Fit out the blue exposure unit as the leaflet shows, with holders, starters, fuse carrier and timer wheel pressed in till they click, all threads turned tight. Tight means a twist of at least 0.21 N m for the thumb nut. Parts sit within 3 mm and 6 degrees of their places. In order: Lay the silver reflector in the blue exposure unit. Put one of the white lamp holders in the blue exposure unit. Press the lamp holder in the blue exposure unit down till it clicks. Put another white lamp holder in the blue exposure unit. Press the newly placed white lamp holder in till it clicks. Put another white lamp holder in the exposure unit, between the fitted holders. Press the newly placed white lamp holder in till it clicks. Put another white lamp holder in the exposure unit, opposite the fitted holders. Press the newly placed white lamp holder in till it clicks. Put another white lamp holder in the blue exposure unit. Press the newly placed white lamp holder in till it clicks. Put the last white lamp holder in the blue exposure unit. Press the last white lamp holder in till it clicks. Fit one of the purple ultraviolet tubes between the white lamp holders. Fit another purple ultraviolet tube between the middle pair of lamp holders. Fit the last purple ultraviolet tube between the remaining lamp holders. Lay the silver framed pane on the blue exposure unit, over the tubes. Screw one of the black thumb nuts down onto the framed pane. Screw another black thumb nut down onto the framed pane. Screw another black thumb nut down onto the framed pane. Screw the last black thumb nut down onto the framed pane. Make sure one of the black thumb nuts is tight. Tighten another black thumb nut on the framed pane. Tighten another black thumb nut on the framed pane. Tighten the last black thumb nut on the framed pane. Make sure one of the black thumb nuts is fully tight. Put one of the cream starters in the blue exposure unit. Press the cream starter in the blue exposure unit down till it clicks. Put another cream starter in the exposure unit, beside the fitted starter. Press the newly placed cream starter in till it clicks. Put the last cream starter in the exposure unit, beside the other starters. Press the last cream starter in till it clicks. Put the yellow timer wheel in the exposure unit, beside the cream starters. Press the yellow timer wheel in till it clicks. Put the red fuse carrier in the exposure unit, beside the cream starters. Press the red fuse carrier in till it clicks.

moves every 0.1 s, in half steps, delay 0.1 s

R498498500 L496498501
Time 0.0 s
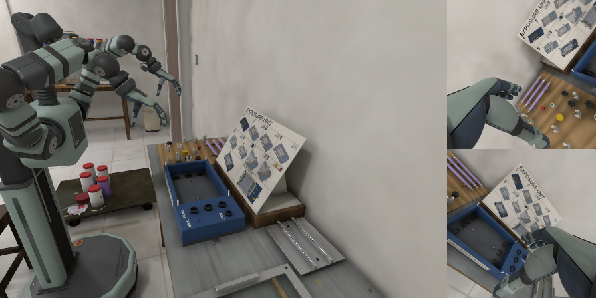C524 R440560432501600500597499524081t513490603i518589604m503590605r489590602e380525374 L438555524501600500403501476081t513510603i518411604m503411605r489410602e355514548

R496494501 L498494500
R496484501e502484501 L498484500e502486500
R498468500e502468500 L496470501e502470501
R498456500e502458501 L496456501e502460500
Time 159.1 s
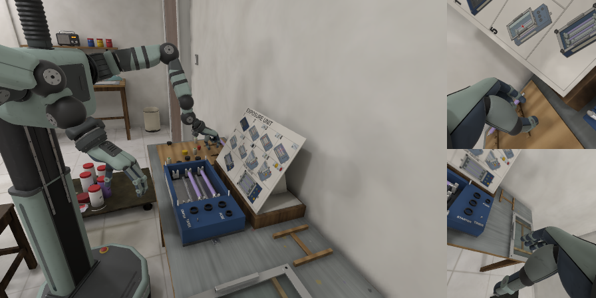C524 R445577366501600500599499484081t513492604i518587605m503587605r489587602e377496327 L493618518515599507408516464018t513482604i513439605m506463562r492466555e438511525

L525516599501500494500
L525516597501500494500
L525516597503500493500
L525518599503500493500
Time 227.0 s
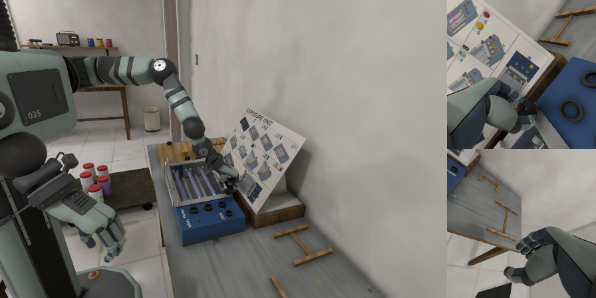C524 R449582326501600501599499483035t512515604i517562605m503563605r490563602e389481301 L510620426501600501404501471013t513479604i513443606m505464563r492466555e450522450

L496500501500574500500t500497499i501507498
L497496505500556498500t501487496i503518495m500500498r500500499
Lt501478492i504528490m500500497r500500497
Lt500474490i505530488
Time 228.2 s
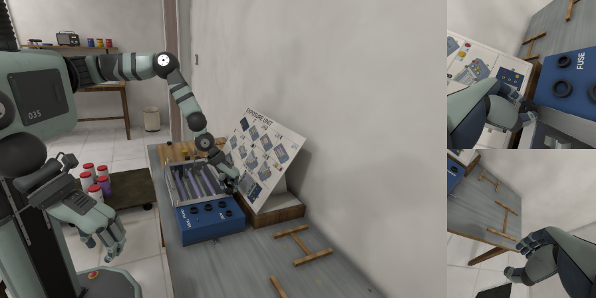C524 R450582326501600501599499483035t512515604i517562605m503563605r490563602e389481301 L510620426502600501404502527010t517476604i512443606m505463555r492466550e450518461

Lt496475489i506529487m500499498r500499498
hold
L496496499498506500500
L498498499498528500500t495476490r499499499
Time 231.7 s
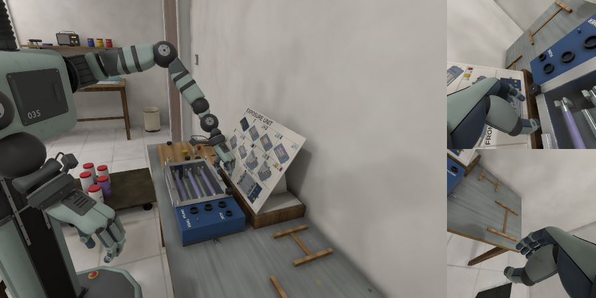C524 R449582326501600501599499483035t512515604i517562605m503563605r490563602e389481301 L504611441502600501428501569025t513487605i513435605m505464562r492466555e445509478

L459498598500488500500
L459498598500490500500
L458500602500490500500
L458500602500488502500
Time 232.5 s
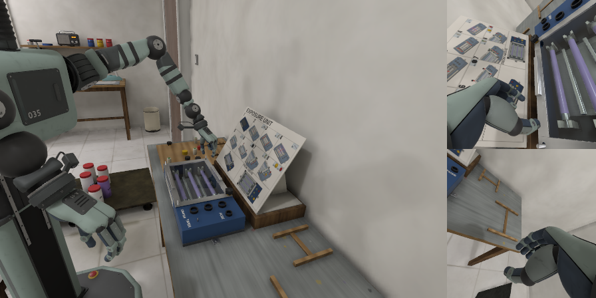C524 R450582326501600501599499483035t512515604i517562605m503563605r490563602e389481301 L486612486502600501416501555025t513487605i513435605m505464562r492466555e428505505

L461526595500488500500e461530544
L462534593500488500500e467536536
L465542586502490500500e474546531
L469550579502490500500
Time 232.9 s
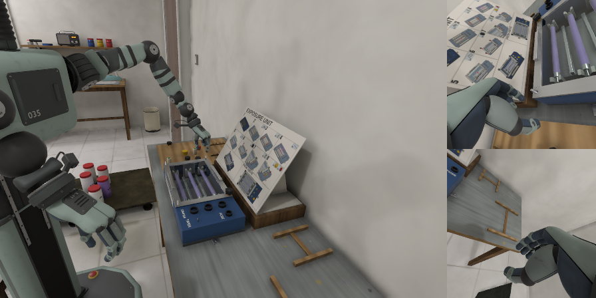C524 R449582326501600501599499483035t512515604i517562605m503563605r490563602e389481301 L478617507501600501412501547025t513487605i513435605m505464562r492466555e420511514

L475554567500490500500
L478550554500492500500
L485530532
hold
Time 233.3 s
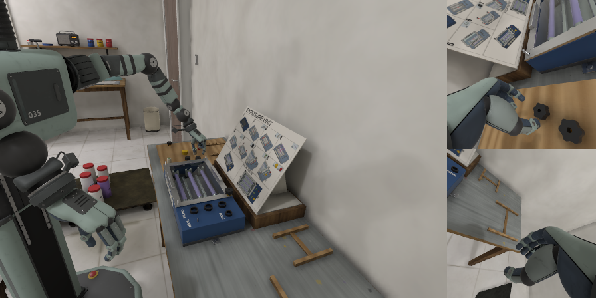C524 R450582326501600500599499483035t512515604i517562605m503563605r490563602e389481301 L472629523501600501409500541025t513487605i513435605m505464562r492466555e416523519

hold
hold
L498498499
hold
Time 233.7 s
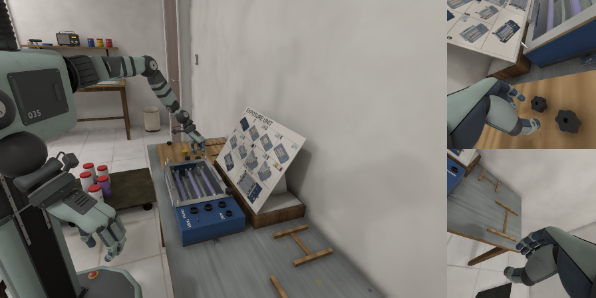C524 R450582326501600500599499483035t512515604i517562605m503563605r490563602e389481301 L472630524501600502409500541025t513487605i513435605m505464562r492466555e415525519

L498502492500498498500t500498499i500501500
L497510480500496498500t500493499i500506500m500500499r500500499
L497518478500496500500t500499500i500501500m500499500r499500500
L497522486t500496500i500504500m500500499r499500500
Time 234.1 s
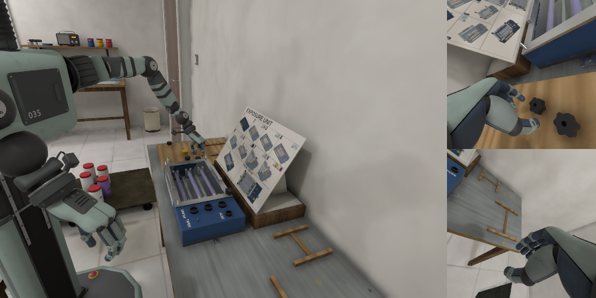C524 R450582326501600500599499483035t512515604i517562605m503563605r490563602e389481301 L472632522502600501408501539022t513485604i513436605m505464562r492466555e416525519

L498518492500498500500t500502500i500498500m500500501r500500501
L497508497i500499500
hold
hold
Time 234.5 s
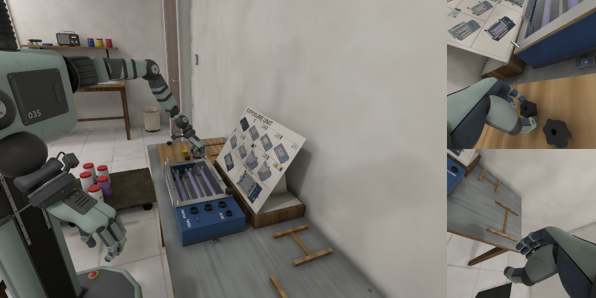C524 R450582326501600500599499483035t512515604i517562605m503563605r490563602e389481301 L472636520501600501407501538021t513484604i513437605m505463562r491466556e417528518

hold
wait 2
L497496497
hold
hold
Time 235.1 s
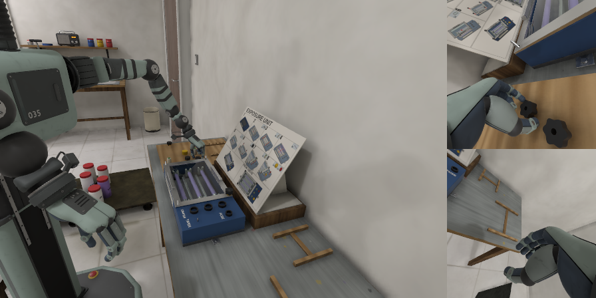C524 R450582326501600500599499483035t512515604i517562605m503563605r490563602e389481301 L472635520501600501408501538022t512485604i513436605m505463563r492466556e417528518

hold
Lt500497500i500503500
L500500498t500495500i500505500
hold
Lt500496500i500505500
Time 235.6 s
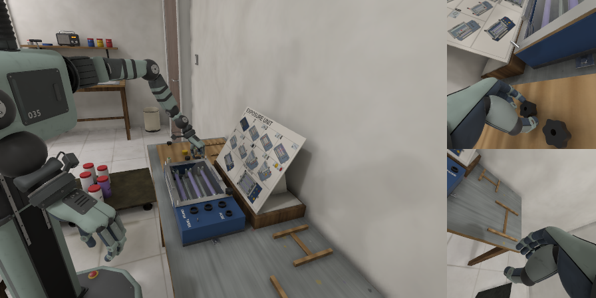C524 R450582326501600500599499483035t512515604i517562605m503563605r490563602e389481301 L472636520501600501407501538018t513482604i513440605m505463563r492466556e417528518

Lt500497500i500505500
Lt500497500i500505500
Lt500496500i500505500
Lt500498499i500504499
Lt501491498i502510497m500500498r500500498
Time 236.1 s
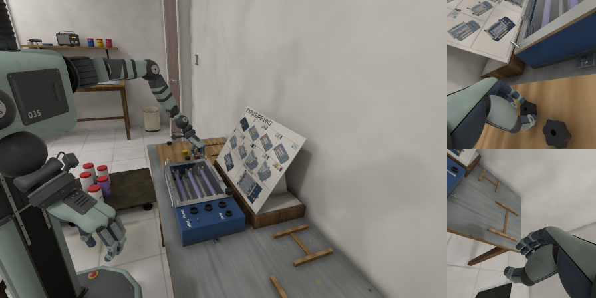C524 R450582326501600500599499483035t512515604i517562605m503563605r490563602e389481301 L472636520501600501407501538012t513479605i513444606m505463563r492466556e417528517

Lt501485496i502515495m500500497
L498490500t501483495i502515495r500500497
L498480500t501482495i502516495m500500497
L498466499m500500497r500500498
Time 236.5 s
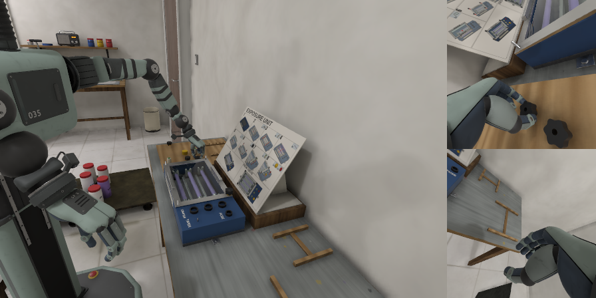C524 R450582326501600500599499483035t512515604i517562605m503563605r490563602e389481301 L472635520501600501408501538011t513478604i513446605m505463560r492466553e417528518

L498456499t502483495r500500498
L498466499m500500497r500500498
hold
Lm500500497r500500498
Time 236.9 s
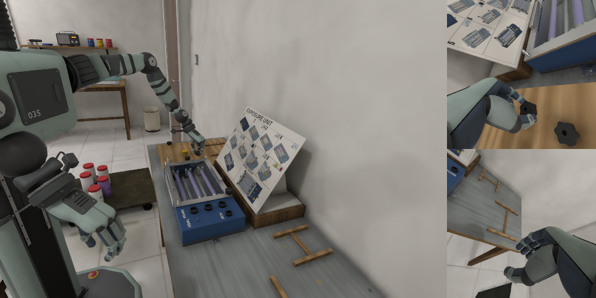C524 R449582326501600500599499483035t512515604i517562605m503563605r490563602e389481301 L472628520501600501407501538011t513477604i513445605m505463557r492466551e415521519

hold
L492496494
L471482464500504500500m500499498r500499498
L447468432500508500500
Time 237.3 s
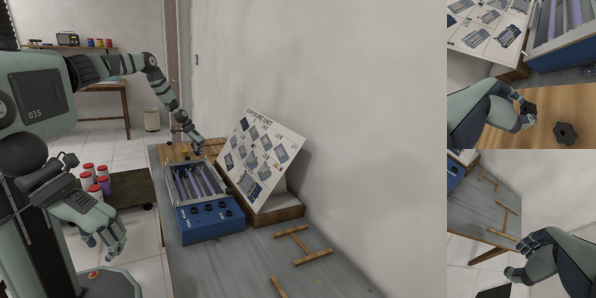C524 R450582326501600500599499483035t512515604i517562605m503563605r490563602e389481301 L470628519501600501408501538011t513477604i513445605m506463554r492466549e415521519

L436462418500510498500
L435462414500510500500
L435464416500510500500r500499499e503452485
L436466418500510500500e497458488
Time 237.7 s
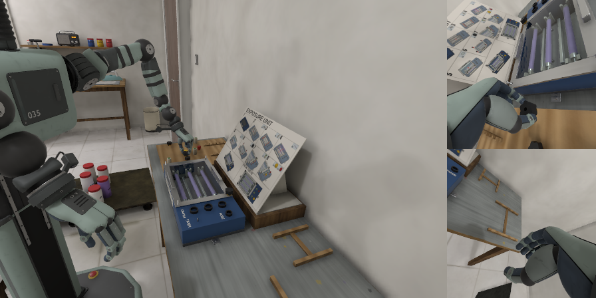C524 R449582326501600500599499483035t512515604i517562605m503563605r490563602e389481301 L457620501502600501411501545011t513477604i513445605m506462553r492465548e414509517

L438466418500510500500
L438468418498510500500
L445482433498508500500
L457496446500506500500
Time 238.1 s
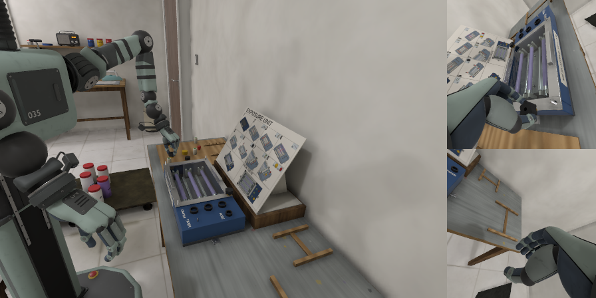C524 R450582326501600500599499483035t512515604i517562605m503563605r490563602e389481301 L444613483502600501414501551011t513477604i513445605m506462553r492464547e414500514

L477502470
L492500492
hold
hold
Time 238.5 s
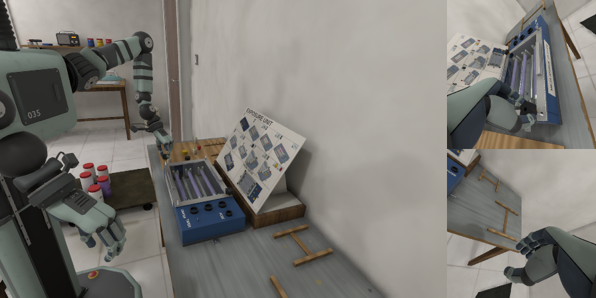C524 R450582326501600500599499483035t512515604i517562605m503563605r490563602e389481301 L440614478502600501415501553011t513477604i513445605m506462553r492464547e414501515

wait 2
L498504499499500502500
L500508500
L500508500
L498508500
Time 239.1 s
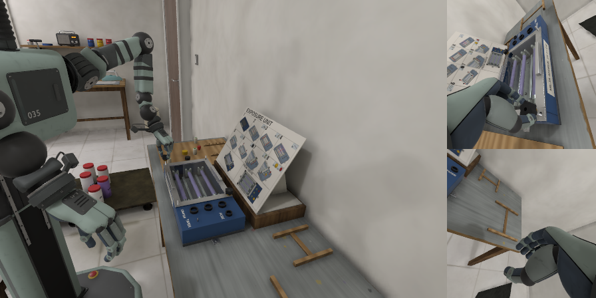C524 R449582326501600501599499483035t512515604i517562605m503563605r490563602e389481301 L440615478501600500415500553011t513477604i513445605m506462553r492464547e414502515

L496508501
L498508499
hold
L498500499
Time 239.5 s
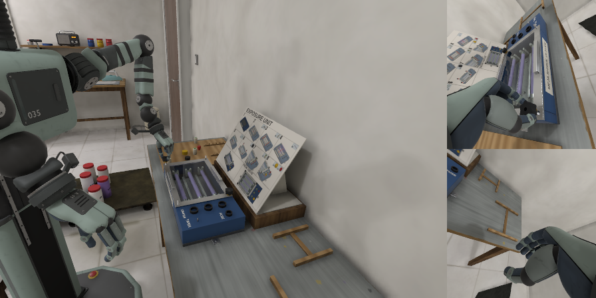C524 R449582326501600500599499483035t512515604i517562605m503563605r490563602e389481301 L440617478500600500415500553011t513477604i513445605m506462553r492464547e414505516

hold
hold
L498504499
L498510500
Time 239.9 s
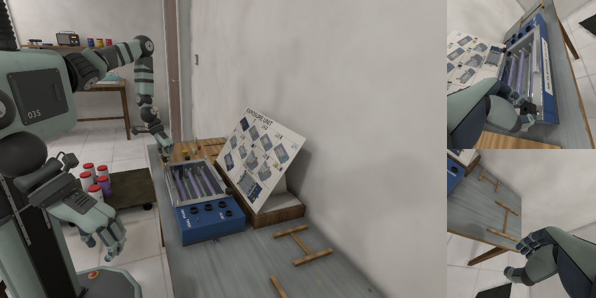C524 R450582326501600500599499483035t512515604i517562605m503563605r490563602e389481301 L440617478500600500415500553011t513477604i513445605m506462553r492464547e414505516

L498512500
L498510499500508500500
L498506499500546500500
L498502499500586500500
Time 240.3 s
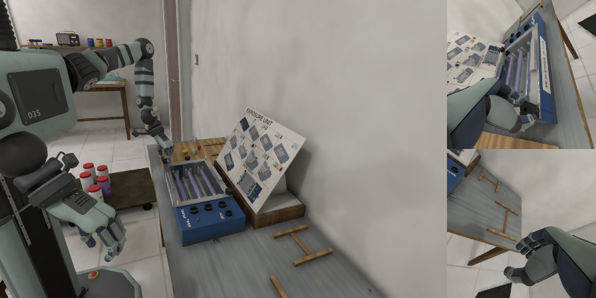C524 R449582326501600500599499483035t512515604i517562605m503563605r490563602e389481301 L440620478500600500416500555011t513478604i513446605m506462553r492464547e414507517

L498502499500604500500e543488465
L497500497500602500500
L498500499500564500500
L498500499500524500500t500483495
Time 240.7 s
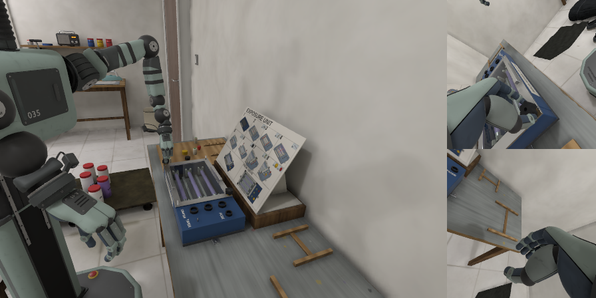C524 R450582326501600500599499483035t512515604i517562605m503563605r490563602e389481301 L440620478501600500471500596011t514478604i513446605m506462553r492464547e422504510

hold
hold
Lt499487496i502512496
L498498499t500496499i501504499
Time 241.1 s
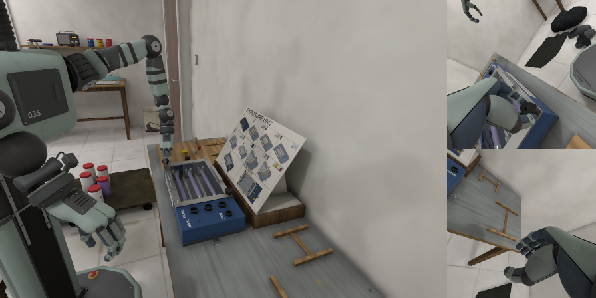C524 R449582326501600500599499483035t512515604i517562605m503563605r490563602e389481301 L440620478501600500481500598011t513478604i513446605m506462553r492464547e424504508

Lt501500500i500499500
Lt501501500
Li500499500
L498500500t500501500i500499500
L501500512t500502500i500497500
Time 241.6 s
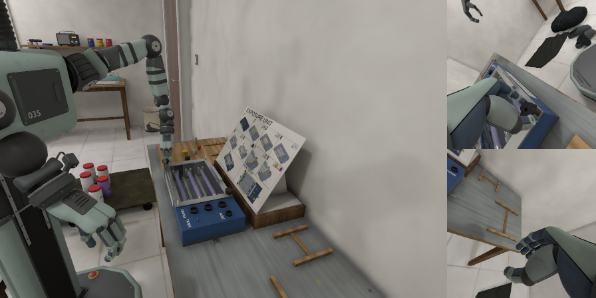C524 R450582326501600500599499483035t512515604i517562605m503563605r490563602e389481301 L440619478501600500481500598014t514480604i513444605m506462553r492464547e424504508

L499502523500500498500t500504500i500496500
L479502515501498498500t500502500
L461500499502494500500
L470500476500494500500i501505499
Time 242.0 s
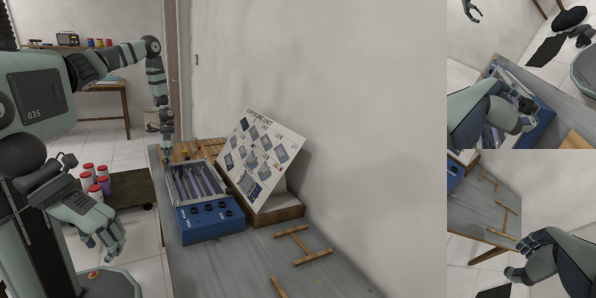C524 R450582326501600501599499483035t512515604i517562605m503563605r490563602e389481301 L439620481502600500481500598021t514483604i512436606m506462553r492464547e423504509

L500498463500496500500
L538500479500496500500i500501500m500501504r500501504
L563500506500494500500t499499500i500499500m500502506r500502505
L542498529m500502506r500502505
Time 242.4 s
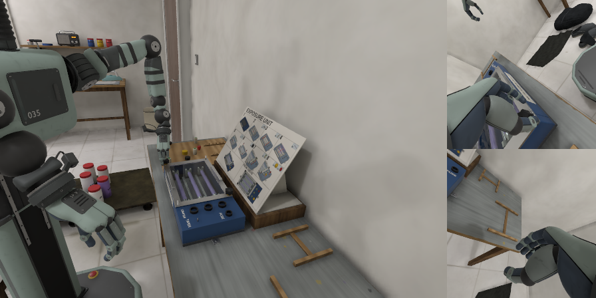C524 R449582326501600500599499483035t512515604i517562605m503563605r490563602e389481301 L439620476501600500477500597019t516483605i513440605m506462553r492464548e424505509

L505498538500496498500t494495499m500500505r500501504
L459500520500494498500t498498500
L434498489500494498500m500499502r500500502
L451498466500494502500m500500502e493498506
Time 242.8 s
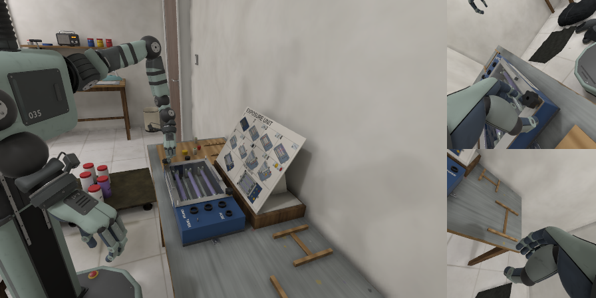C524 R450582326501600500599499483035t512515604i517562605m503563605r490563602e389481301 L442620481502600500473500596019t512482604i512438605m506464560r492466553e422505510

L493498461502496501500i501505500r500500501
L539498483500496500500
L562500512500496500500i500501500r500500501
L543500533500496498500
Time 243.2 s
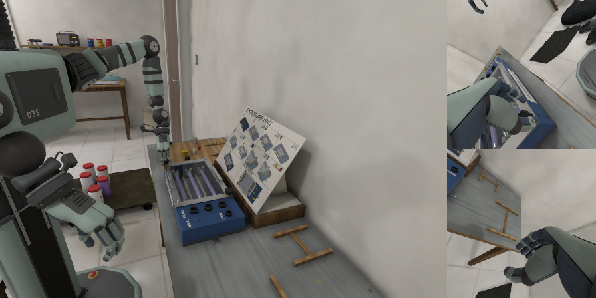C524 R449582326501600501599499483035t512515604i517562605m503563605r490563602e389481301 L439620476501600501469500595019t515483605i513439605m506464562r492466555e422505510

L503498538500494498500t495495499
L457498516500494500500
L433498485500496500500t500499500
L452498462500496500500
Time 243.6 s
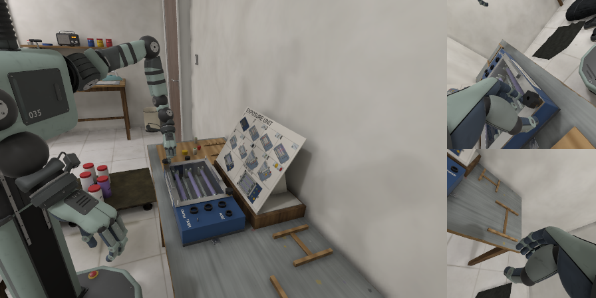C524 R450582326501600500599499483035t512515604i517562605m503563605r490563602e389481301 L442620482502600501465500594018t512482604i512438605m506464562r492466555e420505512

L494498458500494500500
L540500485500494500500
L562500519500496500500
L540500538500496500500
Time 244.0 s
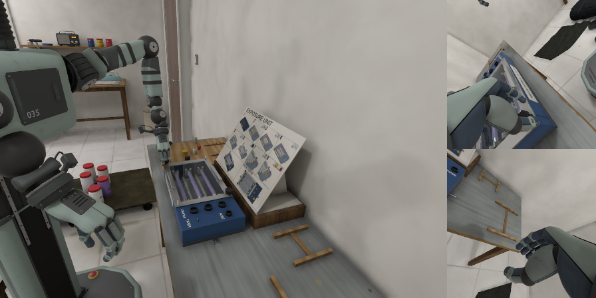C524 R449582326501600501599499483035t512515604i517562605m503563605r490563602e389481301 L439620475501600500461500592018t515482605i513439605m506464562r492466555e421505511

L501498539500496498500t494496499
L456498512500494498500e477498516
L435498478500494500500t499499500e482498512
L456498459500496502500
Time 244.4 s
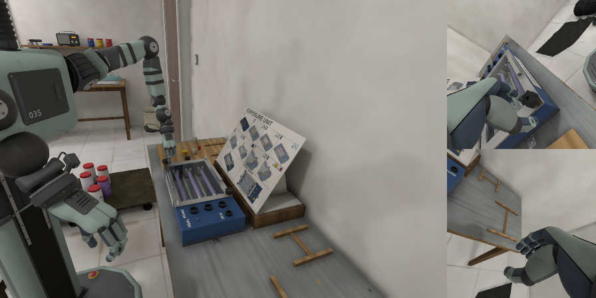C524 R450582326501600500599499483035t512515604i517562605m503563605r490563602e389481301 L441620482502600500458501591018t512482604i512438605m506464562r492466555e419505513

L499498461502496500500
L540500489500496500500
L558500521500496502500
L536498541500494500500
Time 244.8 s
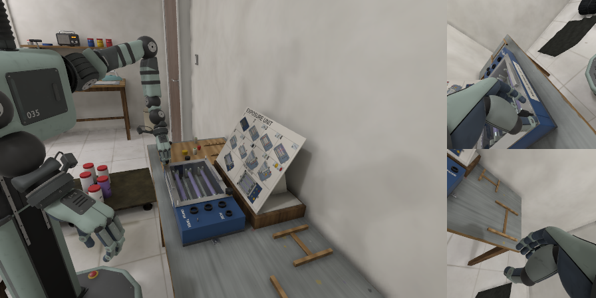C524 R449582326501600501599499483035t512515604i517562605m503563605r490563602e389481301 L439620476501600501455500589018t515482605i513439605m506464562r492466555e419506513

L499498539500494498500
L455500510500496498500
L436498474500496498500
L459498456500494502500i501502500
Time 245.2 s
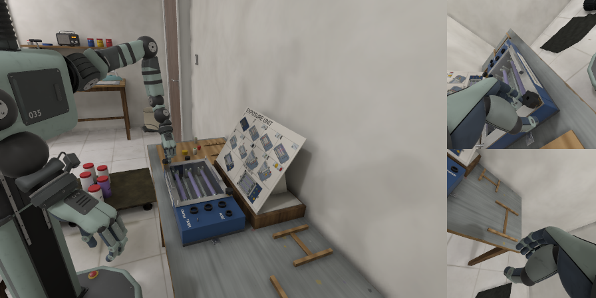C524 R450582326501600500599499483035t512515604i517562605m503563605r490563602e389481301 L441620482502600501451500587019t512482605i512438605m506464562r492466555e417505514

L503498460i501505500
L541500491500496500500e504504499
L558500528500494500500
L533498546500494498500t498500500
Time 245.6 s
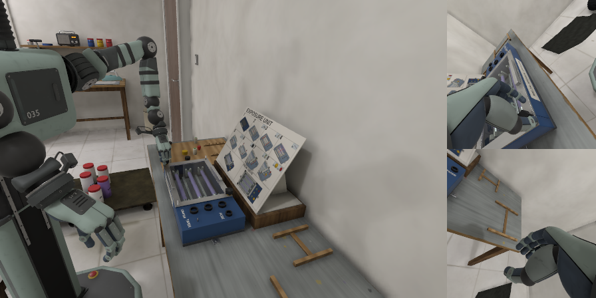C524 R449582326501600501599499483035t512515604i517562605m503563605r490563602e389481301 L439620475501600501448500585018t515482605i513439605m506464562r492466555e418506514

L495498540500496498500t495496499
L454500505500496500500
L439498467500494498500
L462498453500494500500i501502500
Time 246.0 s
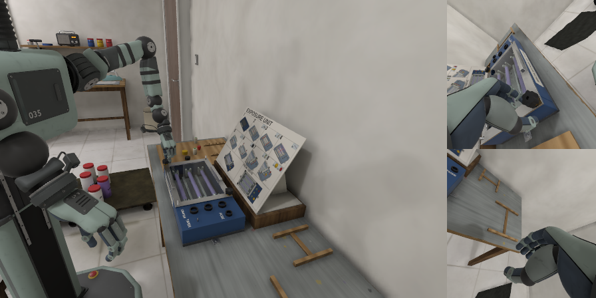C524 R450582326501600500599499483035t512515604i517562605m503563605r490563602e389481301 L441620482502600501444500583019t512482604i512438606m506464562r492466555e416506515

L503498460i501505499
L542498494500496502500
L557500532500494500500
L529500547500494498500
